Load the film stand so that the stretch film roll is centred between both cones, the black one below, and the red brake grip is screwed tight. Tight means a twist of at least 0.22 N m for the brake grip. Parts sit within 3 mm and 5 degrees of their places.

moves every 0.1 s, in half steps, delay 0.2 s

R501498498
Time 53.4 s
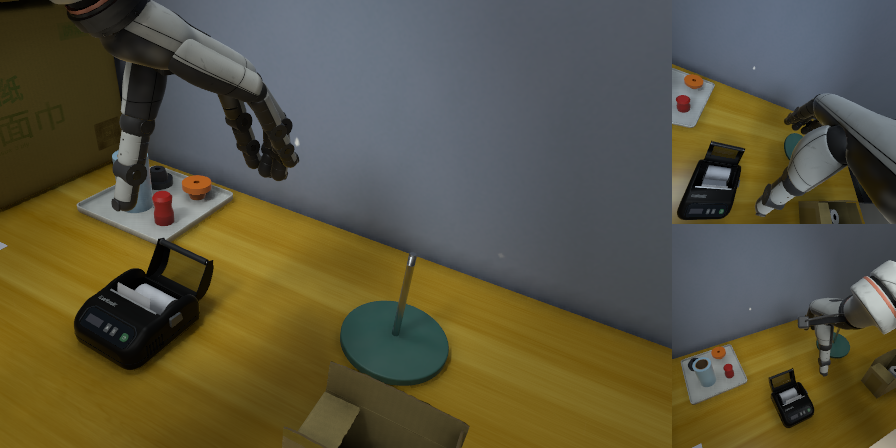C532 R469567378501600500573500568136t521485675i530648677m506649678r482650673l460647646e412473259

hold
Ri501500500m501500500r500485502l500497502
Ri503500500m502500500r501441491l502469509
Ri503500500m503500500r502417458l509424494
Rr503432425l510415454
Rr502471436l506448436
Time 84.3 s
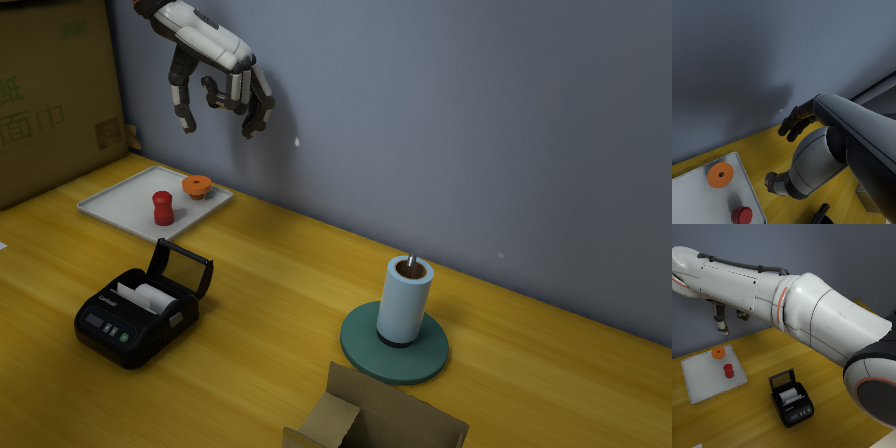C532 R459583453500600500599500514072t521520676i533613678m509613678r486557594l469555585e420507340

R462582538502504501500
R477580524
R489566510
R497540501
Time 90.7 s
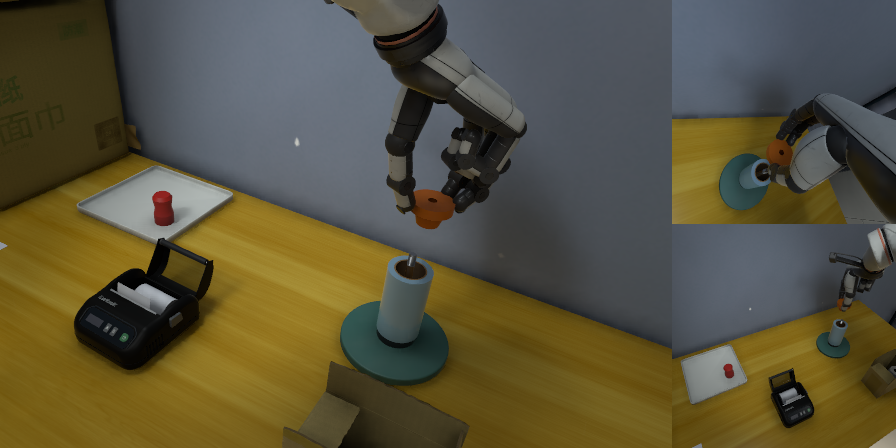C532 R537570382500600500592500539045t522535676i533601678m509602677r486560579l469559573e439479292

hold
R498496499
hold
hold
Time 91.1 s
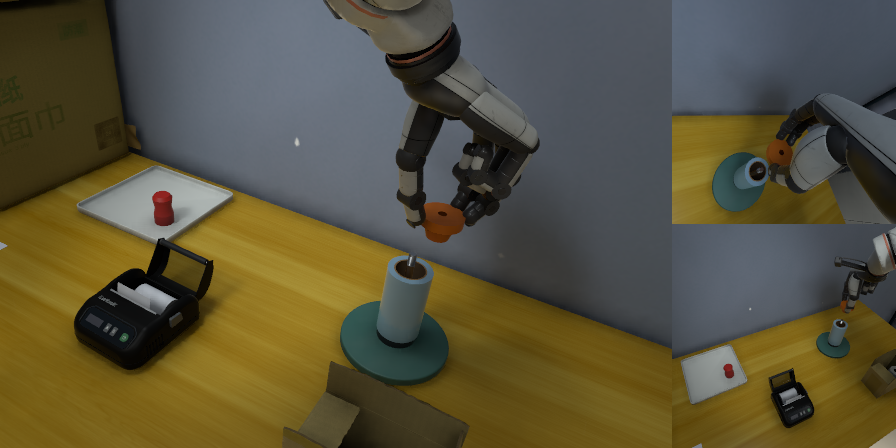C532 R539572380500600500592500539045t522535676i533601678m509602677r486560579l469559573e439479292

hold
R498498499
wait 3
R485506494
R475514492t501529492r499501500
R472518493
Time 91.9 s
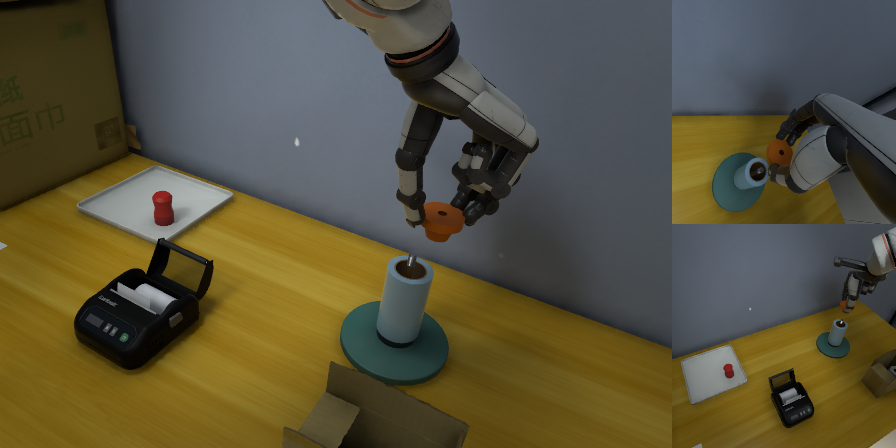C532 R539572380500600500592500539045t522535676i533601678m509602677r486560579l469559573e439479292

R478516494
R487516495
R493514496
R498512496499500502500
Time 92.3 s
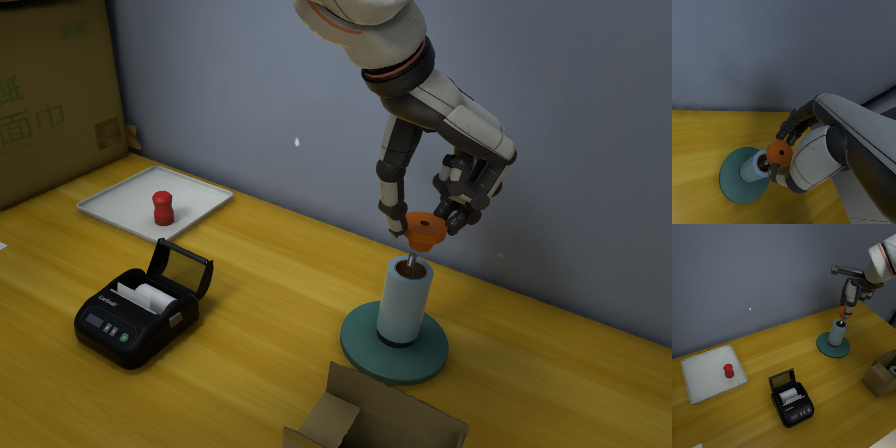C532 R534576379500600500592499539045t522535676i533601678m509602678r485561580l468559573e437478291

R499510497
R501508498
R499508497
R499508497
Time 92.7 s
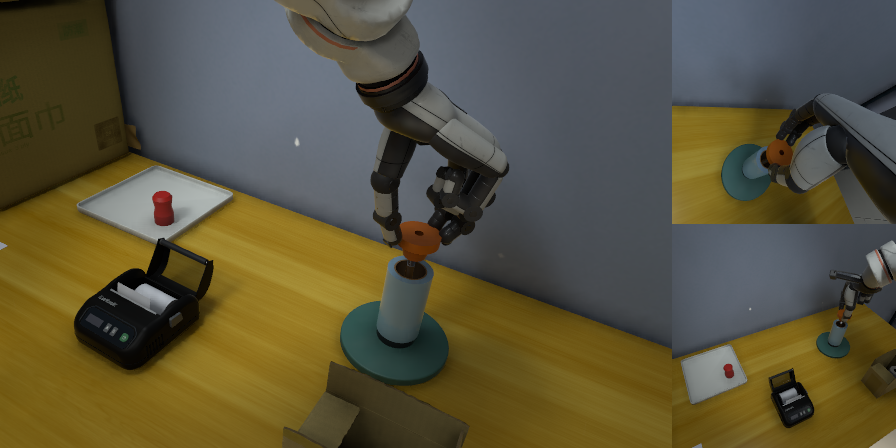C532 R533579379500600500592500539045t522535676i533601678m509602677r485561580l468559573e437478291

hold
hold
R499508497
R499518497
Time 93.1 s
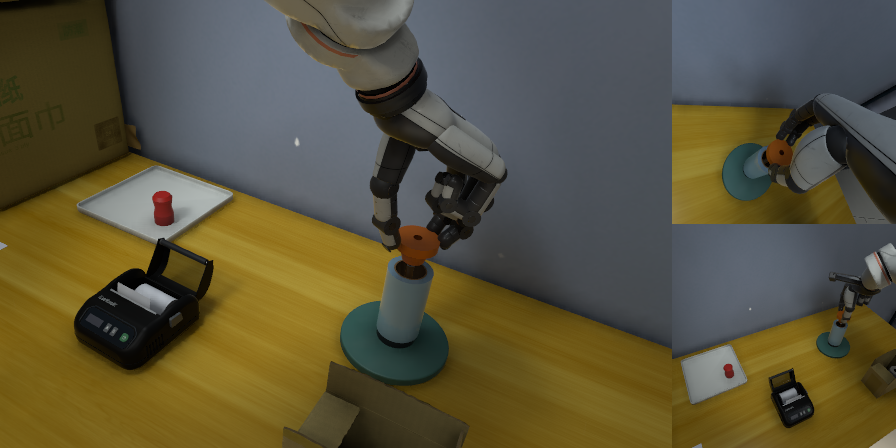C532 R533581379500600500592501539045t522535676i533601678m509602678r485561580l468559573e438478292

R499524497
R501522498
R499530497
R499538497
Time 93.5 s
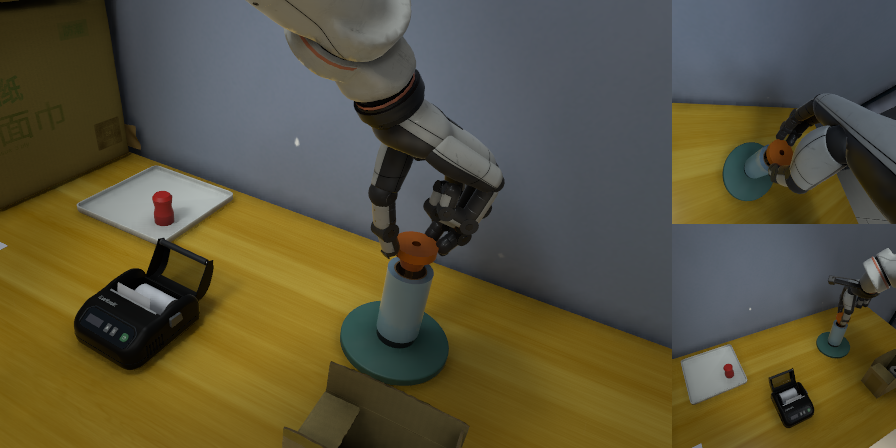C532 R533583379500600500592500539045t521535676i533601678m509602677r485561580l468559573e438478292

R501522498
R499512497
R499508497
R499508497
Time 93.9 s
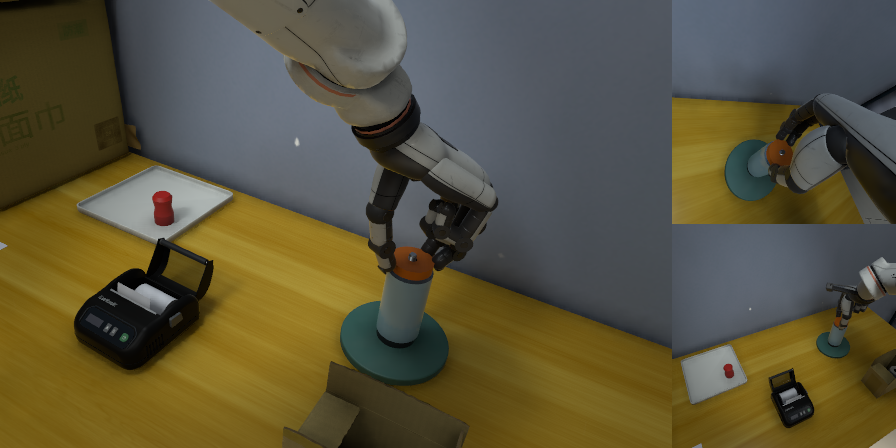C532 R533589379499600500592501539045t521535676i533601678m509602677r485561580l468559573e440479294

R499506497
hold
hold
R499506497t501515497i499493499m500493499
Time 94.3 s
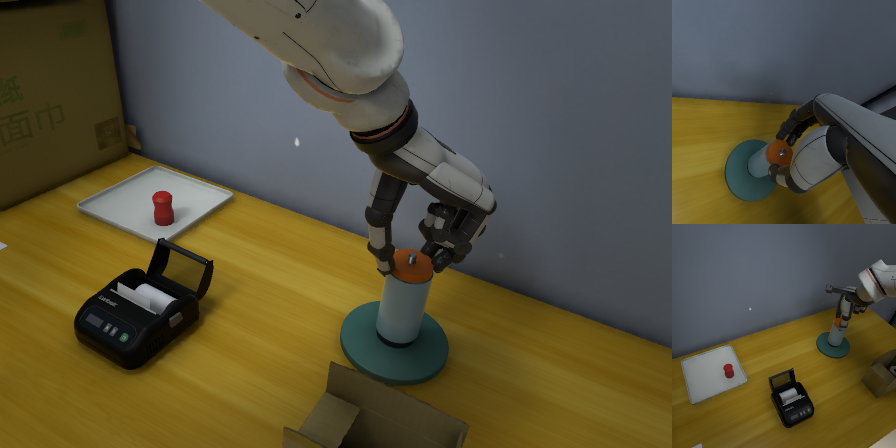C532 R533590379500600500592500539045t521534676i533600678m509601677r485561580l468559573e440479294

Rt500501500i500499500m500499500
Rt500499500i500501500m500501500
Rt500499500i500502500m500502500
R499504497t500499500i500502500m500502500
Rt500498500i500502500m500502500
Rt500493500i500506500m500506500r500497504l501498503
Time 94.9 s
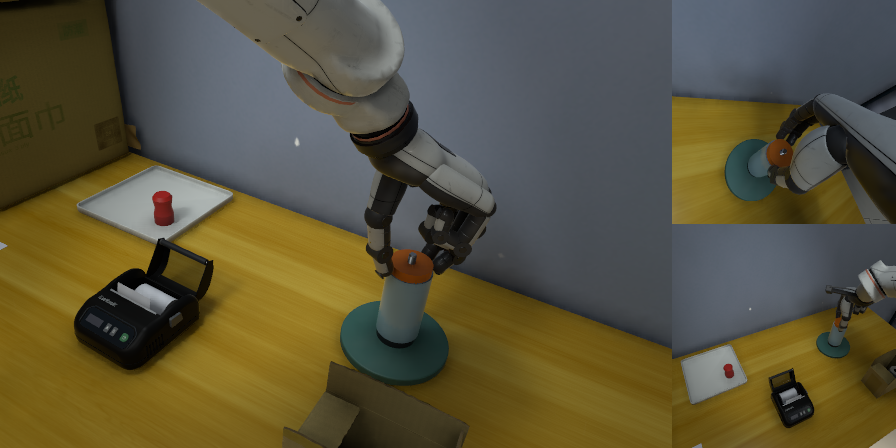C532 R533591379500600500592500539050t522532677i534602678m508603677r485561580l468559573e440480294

Ri500506500r501496505l501497505
Rt500496500i500503500m500502501r500498508l501498507
Rr500499506
R498486499i500499500l501500502
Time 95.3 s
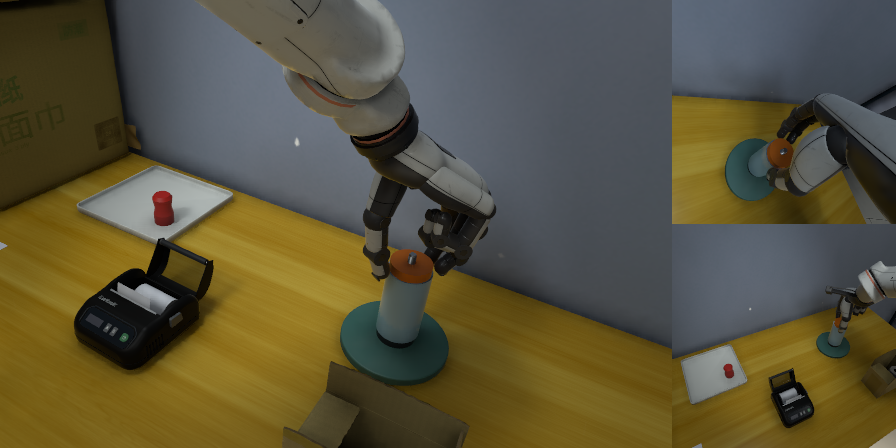C532 R533591379500600500592500539061t522526677i534608678m509609677r486558583l469557576e440480295

R497464501r500500503l501500502
R486444515t500505500i500495500m500495500r500500505l501499505
R467436536t500508499i500496499m500496499r500500503l501500503
R450446554t500501500i500498500m500498500r500500503l500500502
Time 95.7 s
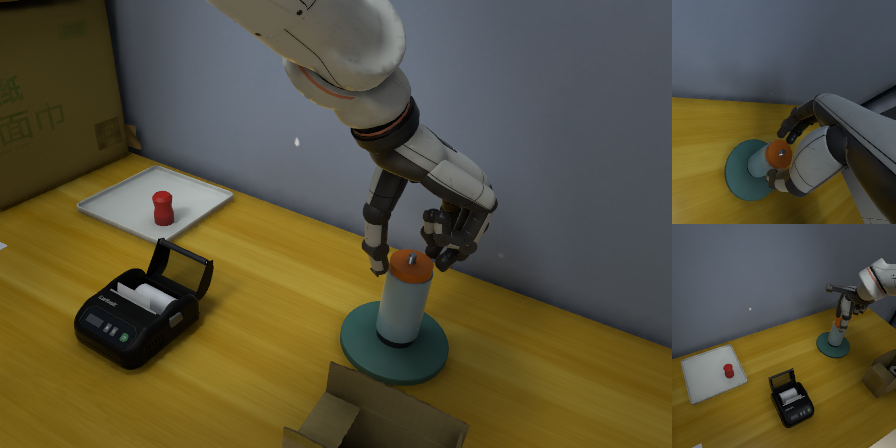C532 R533588379500600500592500539062t521525677i534608678m509608678r486557589l469556580e439479294

R437462563t500503500i500497500m500497500r500500501
R427476566t501512498i499493499m500493498r500500497l500500498
R420486565t500502500i500499500m500499500r500499500l501500500
R417492563t499496501r500500501
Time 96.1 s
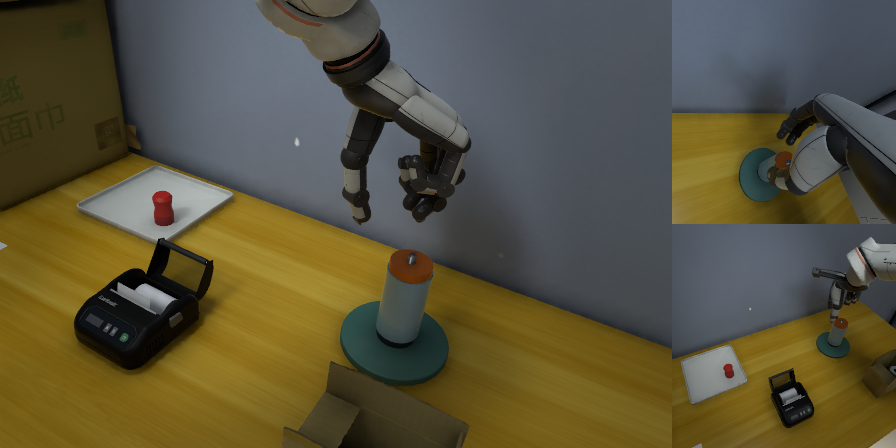C532 R524577390500600500592500539053t521530676i534604678m509604678r486557594l469556584e435478294

R417500558t499492501
R415502557l500500501
R414504552
R412506551
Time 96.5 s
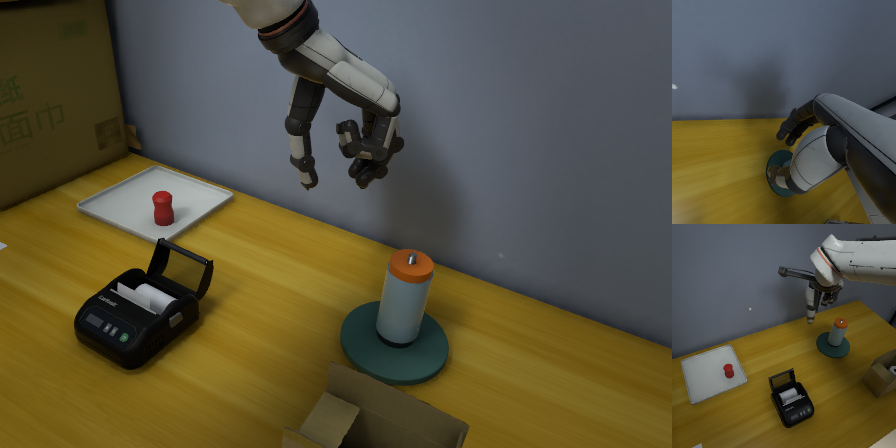C532 R506575404500600500592500539050t521531677i534603678m509603678r486557593l470556584e431479299

R413508549
R410512547
R408514546
R410516547
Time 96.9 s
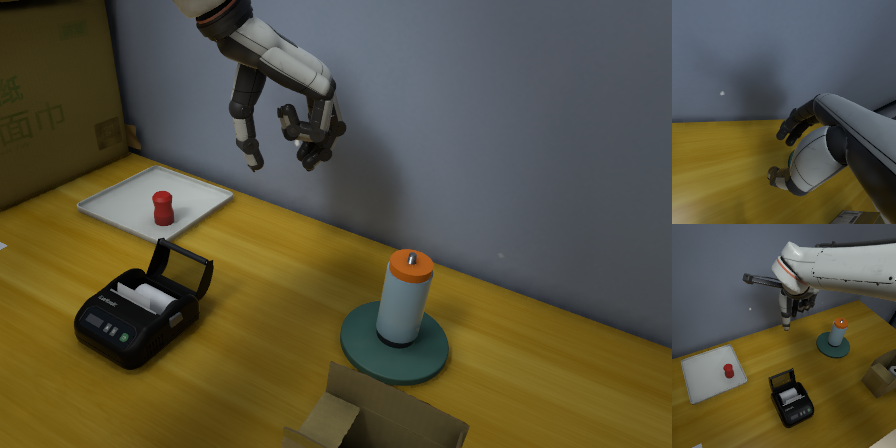C532 R487577416500600500592500539052t521530676i534603678m509603678r486557594l470556585e427480304

R411520545
R413522542
R413524542
R414530540
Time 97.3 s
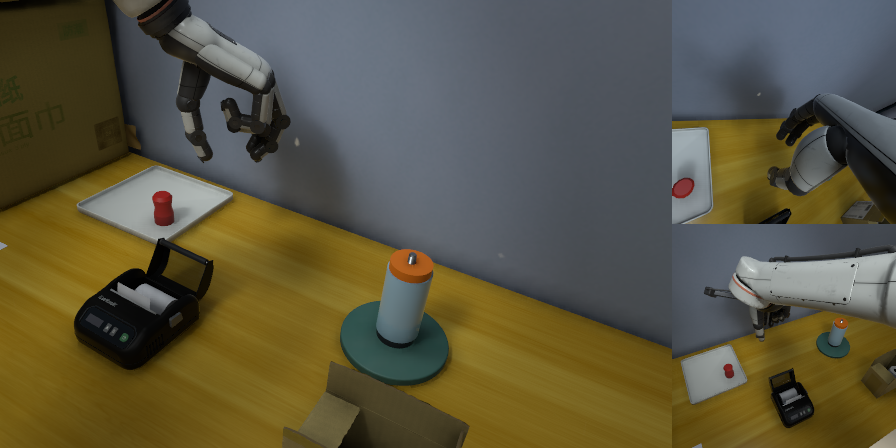C532 R468581427500600500592500539052t521530676i534603678m509603678r486557594l470556585e423483312

R415536538
R421548535
R430562533
R452564523
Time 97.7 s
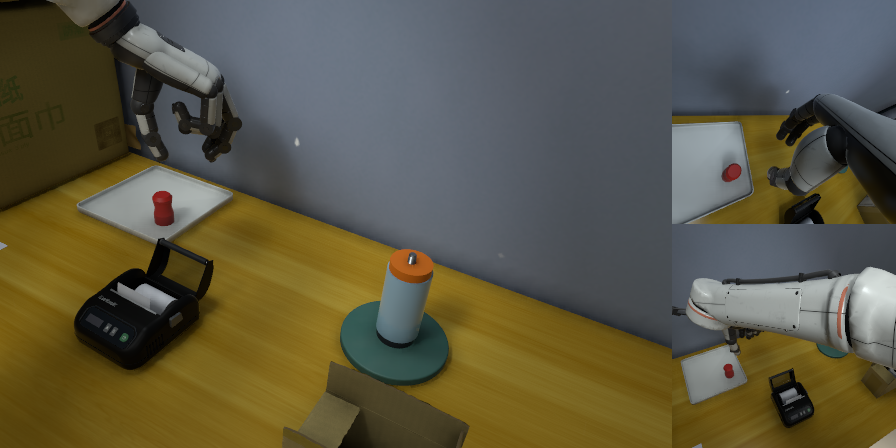C532 R449587436500600500592500539052t521530676i534603678m509603678r486557594l470556585e417489320

R475558511
R493538500
R499516497
hold
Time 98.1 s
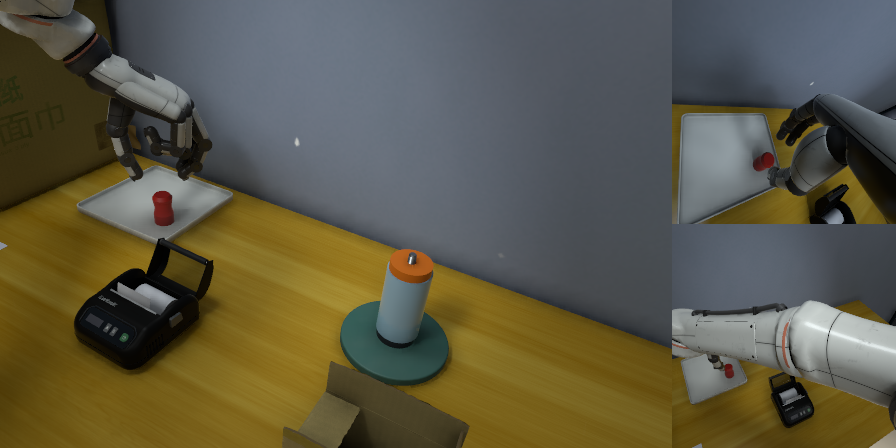C532 R438601442500600499592500539052t521530676i534603678m509603678r486557594l470556585e413495329

hold
hold
hold
hold
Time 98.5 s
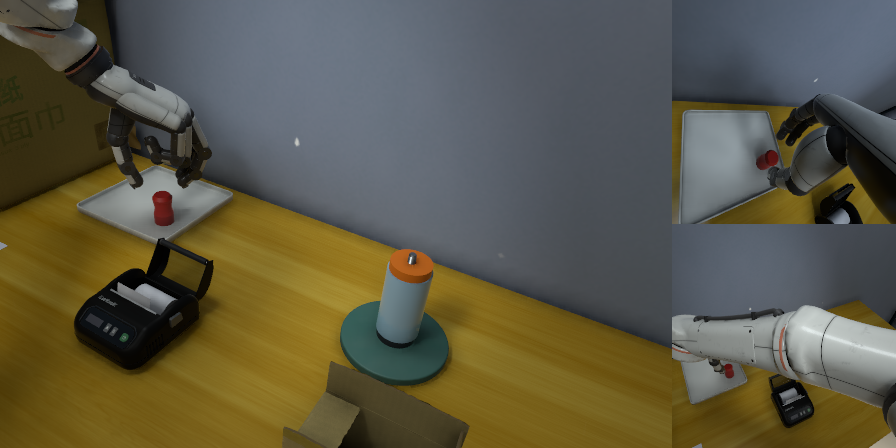C532 R437603442500600500592500539052t521530676i534603678m509603678r486557594l470556585e413496329

R502496497
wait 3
R498520499
R498542499
R498552499
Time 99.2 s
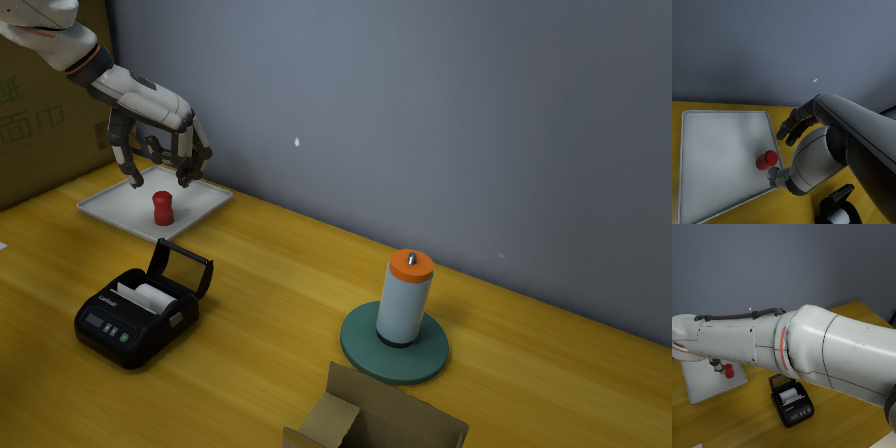C532 R438603442500600500592500539052t521530676i534603678m509603678r486557594l470556585e413496329

R500546500t500503500i500497500m500497500
R501532498t500505500i500495500m500495500
R500520496t500501500i500499500m501500500
R499506497t501508499i500497499m500497499r500500498l500500498
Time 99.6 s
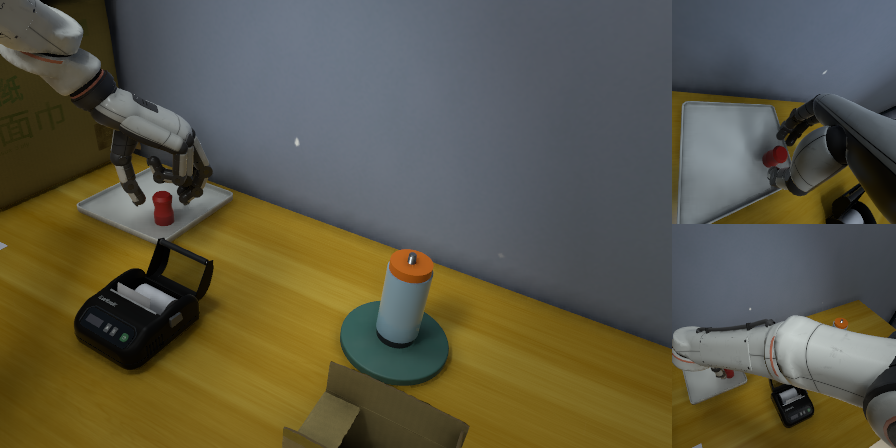C532 R437613442500600500592500539051t521530676i534602678m509602678r486557594l470556585e413499333

Rt500501500i500499500m500499500r500500501l501500500
Rt500503500i500498500m500497500r500500499
Rt500509498i499494499m500494498r500501497l500501497
Rt500503500i500497500m500496500r500500501l500500501
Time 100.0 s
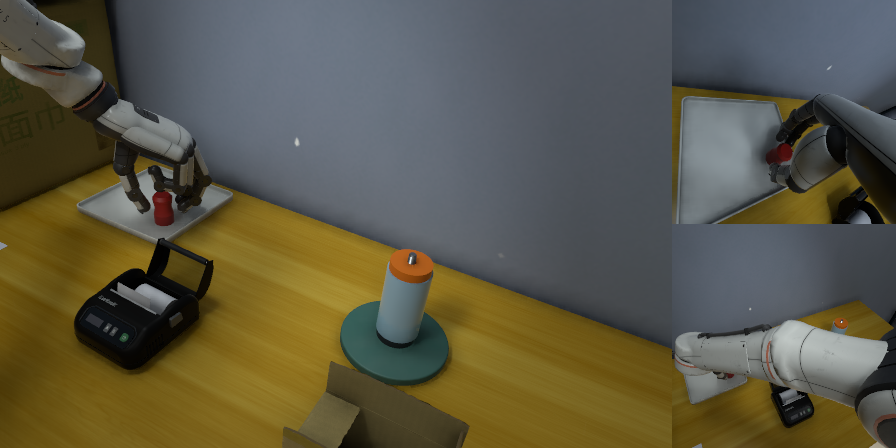C532 R437616442500600500592500539040t522537676i534598677m509598677r486557593l470556584e413500334

Rt500506501i500493501m500492501r500500502l500500501
Rt500506502i501491501m500491502
Rt500499500i500499500m500499500
Rt501512497i499494498m500495497r500500497l500500498
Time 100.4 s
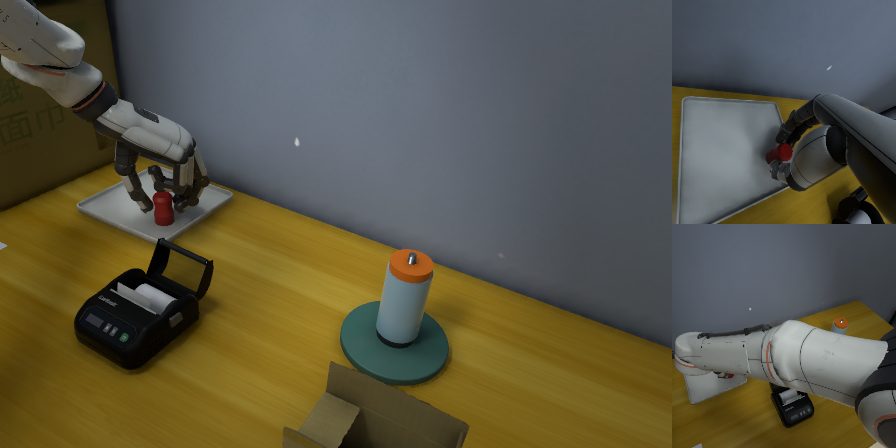C532 R437616442500600500592500539031t522541676i533594678m509593678r486557594l470556584e413500334

Rt502523492i498491496m499490494r500500496l501500496
Rt502530490i498485495m499485494r500500496
Rt501520494i499489497m500488496r500500496l501501496
Rt501517495i499491498m500489497r500500496l501501496
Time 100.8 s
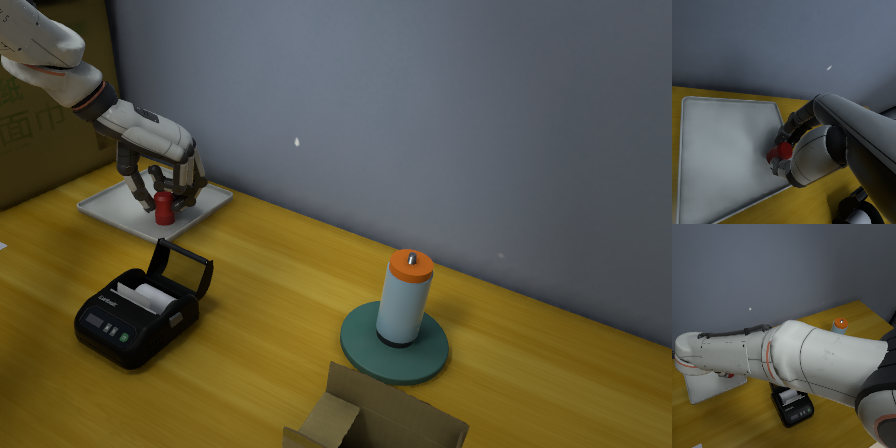C532 R437616442500600500592500539020t522547676i533588677m509589677r486557591l470556582e413500334

Rm500489496r500501496
Rr500501496l500501497
hold
R499496497r499501496l500501497
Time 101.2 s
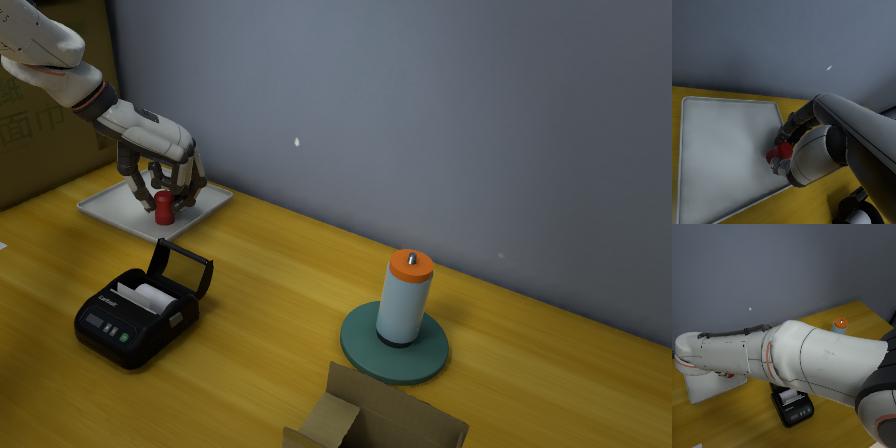C532 R437616442500600500592500539020t522547676i534587678m509588678r486557586l470557578e413500334

R499482497
R499464497r499501497l500501497
R501432498
R502408497r500502498
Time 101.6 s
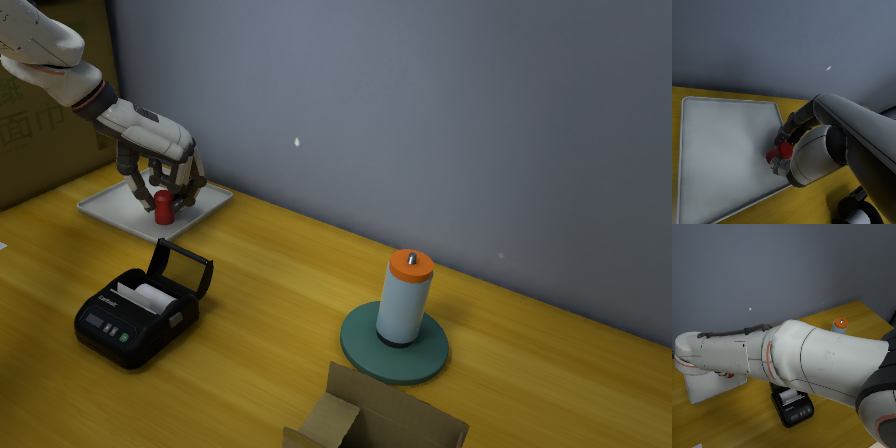C532 R437615442500600500592500539020t522547676i534587678m509588678r486558582l470558574e413500333

R510396492500498500500t501519494i498490497m499488495
R524400484t502522492i498489496m499487494r500502499
R544414472500496500500t502525491i498487496m499486494
R559428463500494500500t502527491m500485494
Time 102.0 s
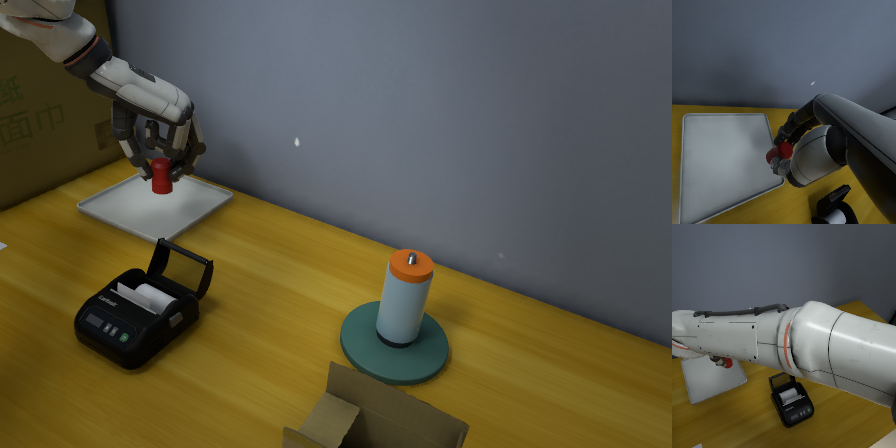C532 R438597441500600500592500540020t522547676i534587678m509588678r486560580l469559572e414493327

R571442454500492500500
R578454451498492499500
R583464449498492499500
R584468447500492500500t502525491
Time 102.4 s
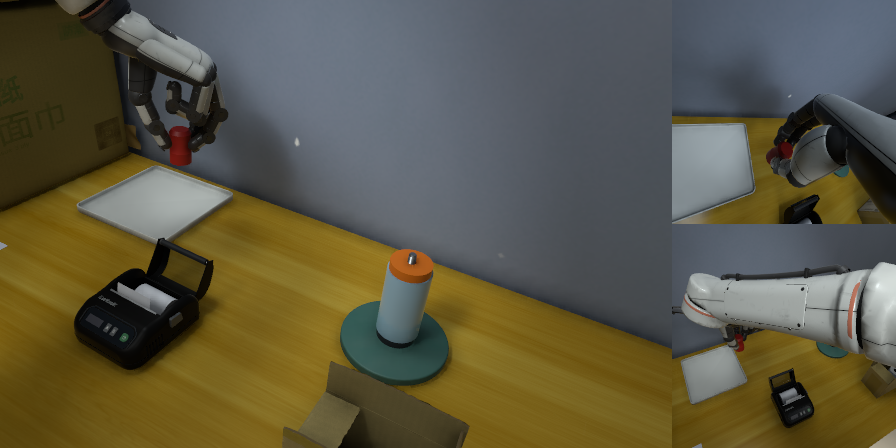C532 R450581434500600501590500544019t522547676i534587678m509588678r486561579l469559572e418485316

R585476446500494500500
R585478446500494500500
R588482445500492500500
R588484445501492498500
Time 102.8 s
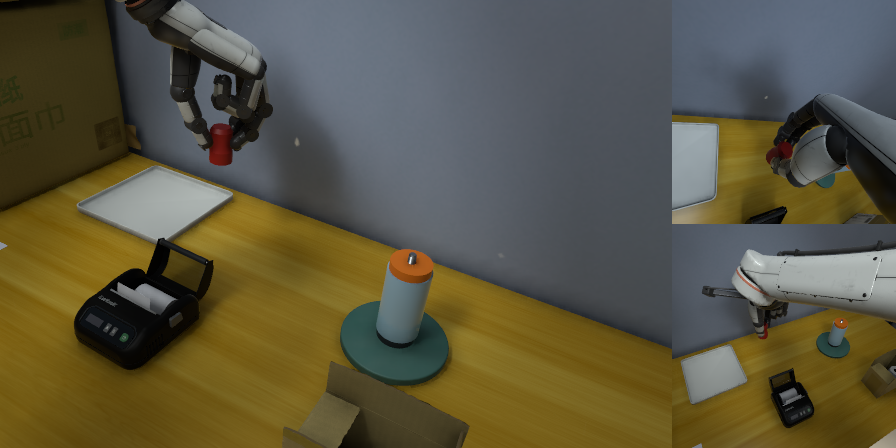C532 R468575423500600500587500549019t522547676i534587678m509588678r486561579l469559572e423480305

R585488446501492498500t502524492m499486494
R587488447499492497500
R591490444498492499500
R589492443500492500500
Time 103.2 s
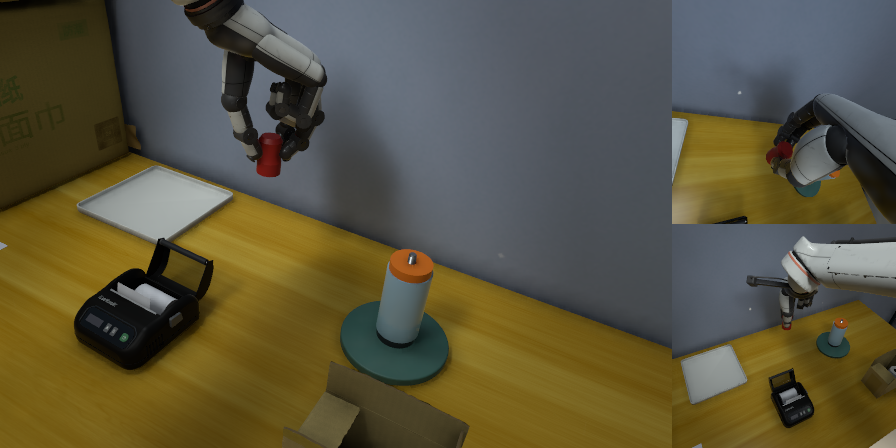C532 R487572412500600500584500555019t522547676i534587678m509588678r486561579l469559572e427477296

R588494445501492498500
R587494447501492498500
R588496445501492498500
R589500443501492498500
